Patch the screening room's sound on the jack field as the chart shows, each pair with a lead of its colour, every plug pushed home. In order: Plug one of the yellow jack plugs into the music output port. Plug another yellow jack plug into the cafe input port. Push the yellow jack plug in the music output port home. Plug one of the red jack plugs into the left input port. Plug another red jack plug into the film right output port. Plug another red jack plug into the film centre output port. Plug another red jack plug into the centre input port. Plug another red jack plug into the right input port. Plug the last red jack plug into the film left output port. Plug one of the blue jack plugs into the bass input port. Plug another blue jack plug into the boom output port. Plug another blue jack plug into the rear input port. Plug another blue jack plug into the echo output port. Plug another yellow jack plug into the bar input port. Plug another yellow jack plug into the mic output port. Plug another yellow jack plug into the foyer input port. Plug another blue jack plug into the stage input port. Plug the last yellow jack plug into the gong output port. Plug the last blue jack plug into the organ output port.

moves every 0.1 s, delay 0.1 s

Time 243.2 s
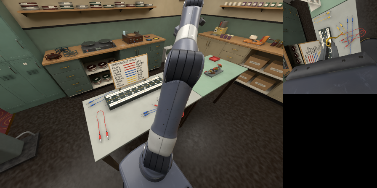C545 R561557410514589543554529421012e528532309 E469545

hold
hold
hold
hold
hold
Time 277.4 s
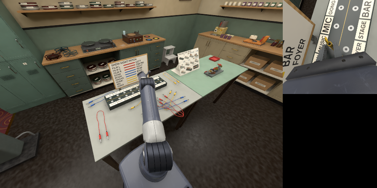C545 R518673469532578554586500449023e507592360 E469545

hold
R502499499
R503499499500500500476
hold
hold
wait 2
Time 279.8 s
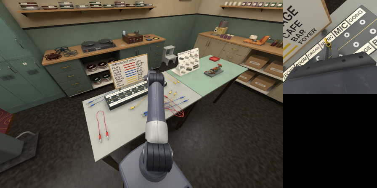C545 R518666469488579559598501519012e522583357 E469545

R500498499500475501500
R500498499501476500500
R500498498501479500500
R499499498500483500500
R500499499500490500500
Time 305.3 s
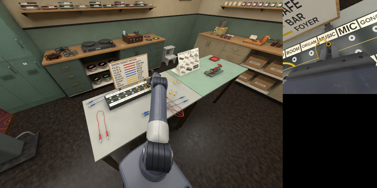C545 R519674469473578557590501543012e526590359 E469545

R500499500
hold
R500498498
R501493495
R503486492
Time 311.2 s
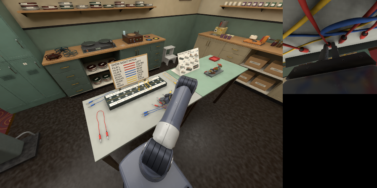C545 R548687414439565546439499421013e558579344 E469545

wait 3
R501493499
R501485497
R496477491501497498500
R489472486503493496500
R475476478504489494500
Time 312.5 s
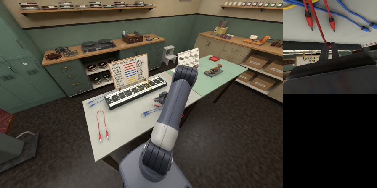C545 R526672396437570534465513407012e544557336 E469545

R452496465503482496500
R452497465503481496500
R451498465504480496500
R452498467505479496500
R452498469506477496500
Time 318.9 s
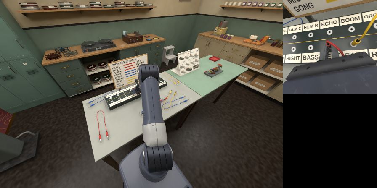C545 R476673427458577548575500566012e507562346 E469545

hold
R501499499500500500513
hold
hold
hold
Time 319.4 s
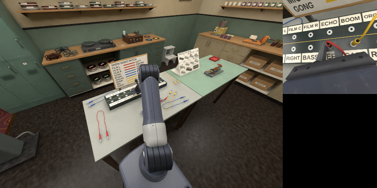C545 R477673427458577548575500566025e507562346 E469545

R501497498
R503492496
R506484493
R510474488
R514464484500500501500
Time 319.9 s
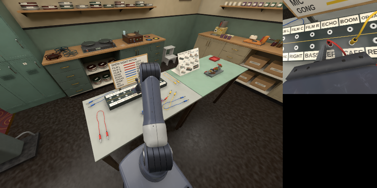C545 R479667425458577548575500566025e509556342 E469545

R517456481499502502500
R517452480498507505505
R515452480496514510500
R515455481494520515500
R516458481493524518500
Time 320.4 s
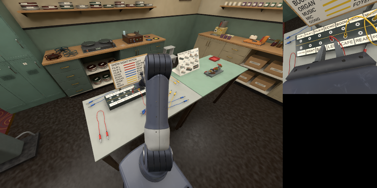C545 R487642415457574552586515549030e515539323 E469545

R517463480491526520500
R518470478490526521500
R520476476490526522500
R521481475490526522500
R522486474489526522500
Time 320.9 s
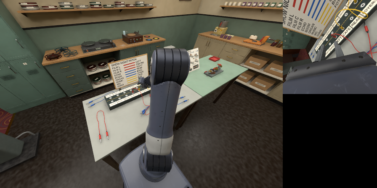C545 R498626403458567561584555498030e518530304 E469545

R523491473488526521500
R523496473488526521500
R522501473488525521500
R522505474488525522500
R522509475487526522500
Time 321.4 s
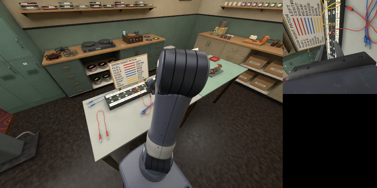C545 R510625388463565566542575450030e520526291 E469545

R521513476487525521500
R519516477487525520500
R518520477486525521500
R518523479486525521500
R517526481485525521500
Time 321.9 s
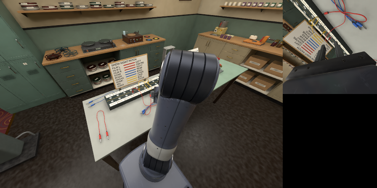C545 R521634375468568566482564425030e522526289 E469545

R515529482485525521500
R513531483485524521500
R511533485484523521500
R509536487484523520500
R508537489484522518500
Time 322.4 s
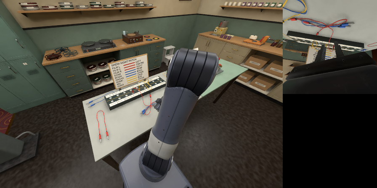C545 R527651366469574559429523433030e530530302 E469545

R506532491486518516500
R503523495491513511500
R501515497495508506500
R500507498
R500502499499500500500
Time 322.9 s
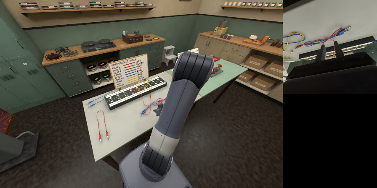C545 R529663364467577554414499449030e537536312 E469545

hold
hold
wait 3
R500500501
hold
hold
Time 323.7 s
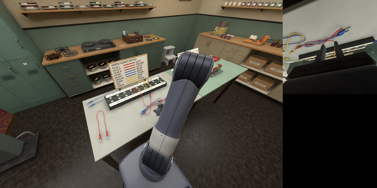C545 R529663364467578554415499448030e537536312 E469545

hold
R499495501502496498500
R499489502504490494500
R499482503507483489500
R499478505510477486500
R499476507511473483500
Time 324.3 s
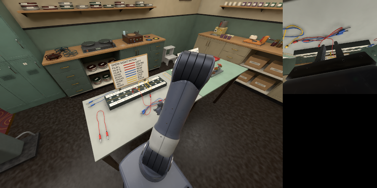C545 R528657365466577553427514433030e534532306 E469545

R500476508510472482500
R500478508510471481500
R500481508509471481500
R500482509508471480500
R500484510507471480500
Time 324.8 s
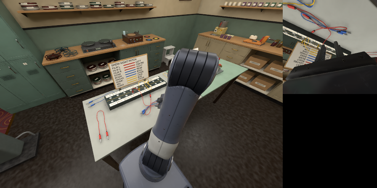C545 R528647369465579550475543413030e529529299 E469545

R500487510506471481500
R501488511506470480500
R501489512505470480500
R501491512503470480500
R502494512502470480500
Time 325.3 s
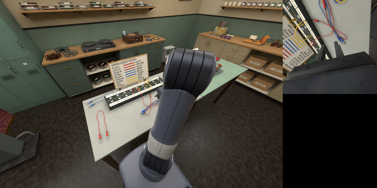C545 R529639376471587539548549427030e524528297 E469545

R502496512502471480500
R502497513502471480500
R502498513500470479500
R503501513499470479500
R503503514498471480500
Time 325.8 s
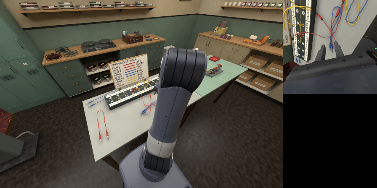C545 R530637382485594530590525465030e523529300 E469545

R503504514497471480500
R503505513496471480500
R503508512495471480500
R504509513494471479500
R504511514493472479500
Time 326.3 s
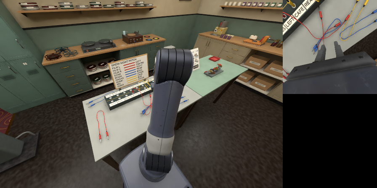C545 R532641390510597521595484527030e519533312 E469545

R504512513492472480500
R504514512491473480500
R504515511490473479500
R503517511489473479500
R503519511488473479500
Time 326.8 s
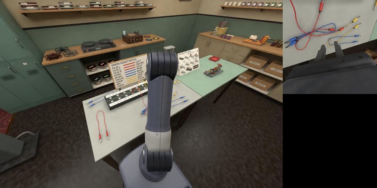C545 R534648398538591517556463574030e514540325 E469545

R504521510487473480500
R504521509486474480500
R503523508485474480500
R502524508485475480500
R502525507486476481500
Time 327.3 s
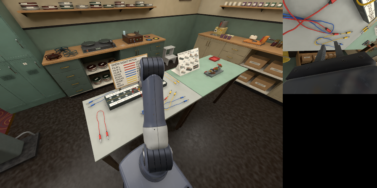C545 R536661403561577520498477597030e507552338 E469545

R502524506486478483500
R502519503489483487500
R501514502493489491500
R500507500497495496500
hold
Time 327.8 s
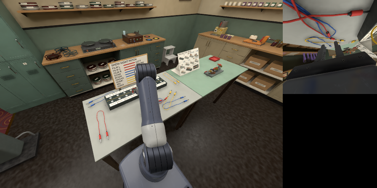C545 R537671406572565526464501593030e503562345 E469545

R501500499
hold
hold
R500499499
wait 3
R501499498
hold
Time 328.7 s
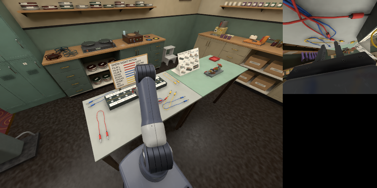C545 R537672406571565527464501593030e503562345 E469545

hold
hold
R505503502500500500489
R511508504
R516515506
R517520506500501500500
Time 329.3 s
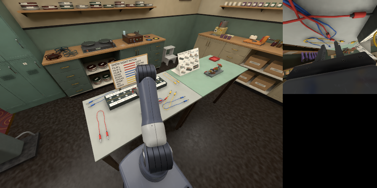C545 R540674407572565526464502593030e505565348 E469545

R513522504
R507521502
R503516501
R501510500
R501505499
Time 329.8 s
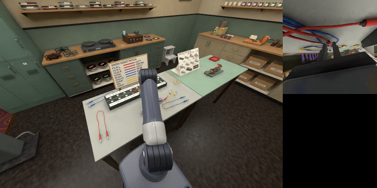C545 R545685409572565526465502594019e507573353 E469545

R503503498
R506502499
R508501500
R510501501
R510501502
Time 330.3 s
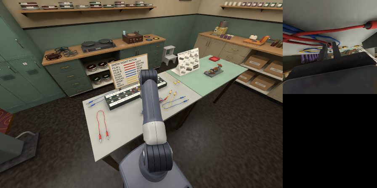C545 R547686409572565526465502594019e509573353 E469545

R509501502
R507502501
hold
hold
R502501499500500500481
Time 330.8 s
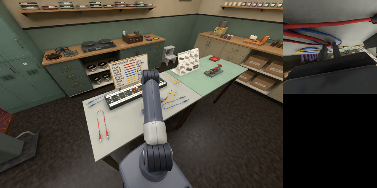C545 R550686410572565526465502594019e511574354 E469545

hold
hold
hold
hold
hold
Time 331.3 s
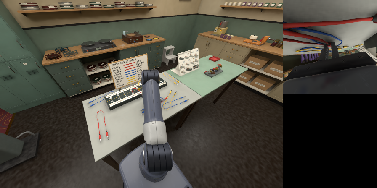C545 R550686410572564525465502594012e511574354 E469545

R495498498
R489493495501500501500
R484482489502501501500
R483470484504503502500
R487460480507506505500
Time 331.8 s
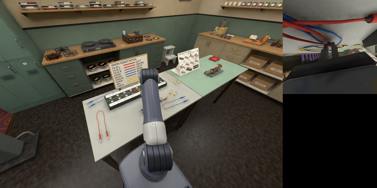C545 R545681406572565526466499594012e507566349 E469545

R492455478511510507500
R488455479516512510500
R479459483519514514500
R465470491521515517500
R455483500522515519500
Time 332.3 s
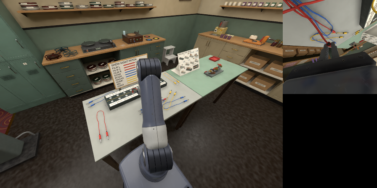C545 R537660397566569530485473595012e506548334 E469545

R449494507521515520500
R448497511520517522500
R453491513520518523500
R460483514520519523500
R461476516520519524500
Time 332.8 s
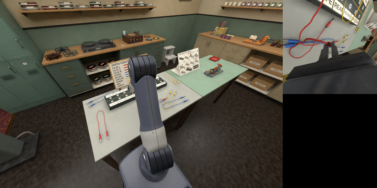C545 R509653402547577542536439571012e499542324 E469545

R460472517519519525500
R458470519518518526500
R454471522517519527500
R453476523515518528500
R450480524514518529500
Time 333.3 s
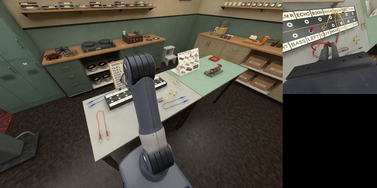C545 R485638413527579555583451528012e495539319 E469545

R450489524511518529500
R449498525508518528500
R453510523505514523500
R461522519503509516500
R474532512502504509500
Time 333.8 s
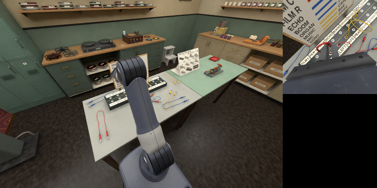C545 R461636425510578562600491495012e489545325 E469545

R487539506
R496542502
R500540500
R501533499
R501524499
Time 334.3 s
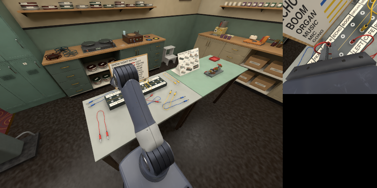C545 R453657429506578563600499491012e482557334 E469545

R501513499
hold
R501500499
hold
hold
hold
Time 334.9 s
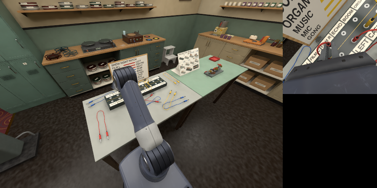C545 R453664428506578563600499492012e480561337 E469545

hold
hold
R502499500
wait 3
R501500499
R502502499500500501500
R502503499
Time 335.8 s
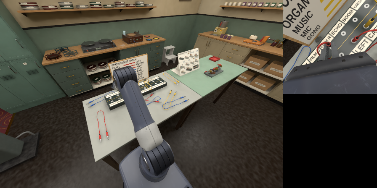C545 R453664429506578563600500492012e481561337 E469545

R501504499
R501505499
R501505499
R501507499
R501509500
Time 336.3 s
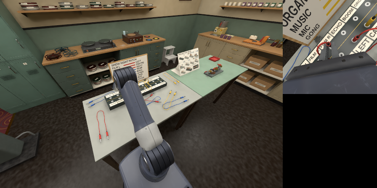C545 R453666429505577564600500492012e480562338 E469545

R501512500
R501514500
R501517500
R501519500
R500501501500500500500
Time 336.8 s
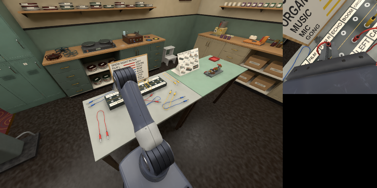C545 R453666430506576565600500492013e479563339 E469545

R501501500498500500500
hold
hold
hold
hold
